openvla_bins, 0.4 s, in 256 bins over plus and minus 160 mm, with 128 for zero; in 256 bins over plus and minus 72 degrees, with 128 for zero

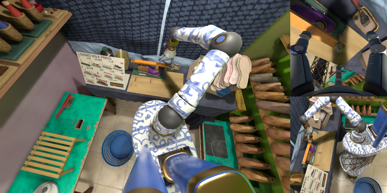R 188 -284 824, 0 40 92, 99 10 -5, 142, tips 0 -82 147, 71 41 147, -70 41 147. Base. Head -15 66. Camera 1571, 0 -41 -91

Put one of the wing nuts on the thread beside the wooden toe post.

135 146 121 128 125 122 216 128 141 128 118 123 128 138 123 128 128 128 128 128 128
